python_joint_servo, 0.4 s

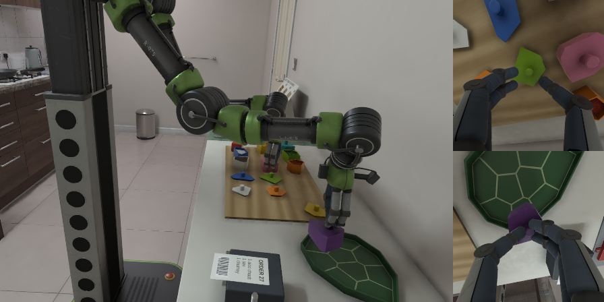R joints 23 37 61 33 -109 76, 632 -415 966, -1 -11 -99, -3 -99 11, 5, tips 0 -12 145, 12 9 146, -12 11 146. L joints -26 20 79 -34 -97 -96, 563 40 913, -4 -9 -99, 45 89 -10, 31, tips 0 25 145, 12 -24 147, -12 -24 146. Torso joints 725. Base. Camera 364 -1033 1353, 2 94 -35, 100 0 6
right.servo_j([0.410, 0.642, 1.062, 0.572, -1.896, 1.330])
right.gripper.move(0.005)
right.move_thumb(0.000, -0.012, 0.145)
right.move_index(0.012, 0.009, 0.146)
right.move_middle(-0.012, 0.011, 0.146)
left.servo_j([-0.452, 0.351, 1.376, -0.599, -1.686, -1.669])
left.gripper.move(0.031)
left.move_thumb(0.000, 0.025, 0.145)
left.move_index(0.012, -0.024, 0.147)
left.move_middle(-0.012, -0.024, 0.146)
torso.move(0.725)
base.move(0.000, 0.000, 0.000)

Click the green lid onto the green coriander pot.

right.servo_j([0.411, 0.671, 0.944, 0.569, -1.848, 1.298])
right.gripper.move(0.000)
right.move_thumb(0.000, -0.003, 0.142)
right.move_index(0.012, 0.005, 0.145)
right.move_middle(-0.012, 0.002, 0.142)
left.servo_j([-0.449, 0.352, 1.283, -0.595, -1.610, -1.620])
left.gripper.move(0.017)
left.move_thumb(0.000, 0.016, 0.145)
left.move_index(0.012, -0.016, 0.147)
left.move_middle(-0.012, -0.016, 0.146)
